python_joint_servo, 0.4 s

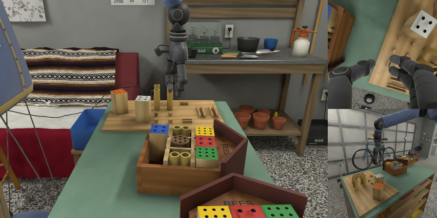R joints 118 17 -119 98 -66 24 63, 777 -13 1009, -2 0 -100, -28 96 1, 32, tips 0 -28 177, 15 27 178, -15 27 178. Torso joints 662. Base. Camera 719 -958 1319, 1 92 -38, 100 -1 0
arm.servo_j([2.055, 0.292, -2.081, 1.705, -1.156, 0.421, 1.098])
arm.gripper.move(0.032)
arm.move_thumb(0.000, -0.028, 0.177)
arm.move_index(0.015, 0.027, 0.178)
arm.move_middle(-0.015, 0.027, 0.178)
torso.move(0.662)
base.move(0.000, 0.000, 0.000)

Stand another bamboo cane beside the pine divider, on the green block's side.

arm.servo_j([2.048, 0.143, -2.059, 1.636, -1.133, 0.451, 0.970])
arm.move_middle(-0.015, 0.026, 0.178)
